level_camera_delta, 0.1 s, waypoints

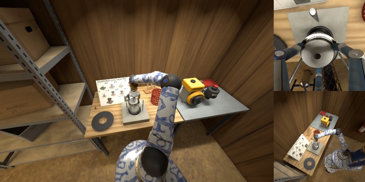R -26 651 584, -1 100 1, 90 1 -43, 77, tips 0 -51 147, 40 21 146, -39 20 146. Base. Camera 843, 0 67 75, 100 0 0

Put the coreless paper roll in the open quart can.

R500499500500500500565t500455490i543527492m457527492
